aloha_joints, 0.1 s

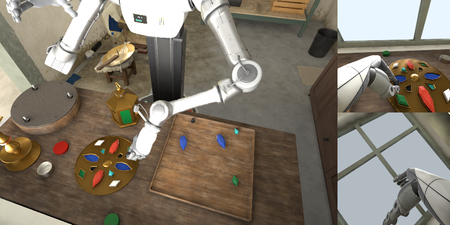R joints 56 21 -28 138 -10 -98 113, 594 -76 590, 73 67 -13, 67 -69 28, 104, tips 9 -10 133, 25 112 135, 7 113 135, -11 113 131. L joints 50 47 -82 103 9 -43 124, 660 74 52, 10 -55 -83, -98 -19 1, 4, tips 16 -36 134, 17 -62 135, 7 -49 68, -11 -47 60. Torso joints 717. Base. Camera 995 356 806, -60 -19 -77, -28 96 -2
[0.878, 0.822, -1.434, 1.794, 0.154, -0.750, 2.159, 0.03, 0.016, -0.036, 0.134, 0.017, -0.062, 0.135, 0.007, -0.049, 0.068, -0.011, -0.047, 0.060, 0.970, 0.372, -0.484, 2.408, -0.169, -1.707, 1.965, 1.00, 0.009, -0.010, 0.133, 0.025, 0.112, 0.135, 0.007, 0.113, 0.135, -0.011, 0.113, 0.131, 0.717, 0.000, 0.000, 0.000]

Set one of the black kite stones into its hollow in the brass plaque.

[0.954, 0.744, -1.501, 1.748, 0.212, -0.778, 2.097, 0.00, 0.017, -0.051, 0.129, 0.020, -0.048, 0.130, 0.007, -0.049, 0.069, -0.011, -0.047, 0.060, 0.971, 0.372, -0.483, 2.409, -0.167, -1.707, 1.964, 1.00, 0.009, -0.010, 0.133, 0.025, 0.112, 0.135, 0.007, 0.113, 0.135, -0.011, 0.113, 0.131, 0.717, 0.000, 0.000, 0.000]
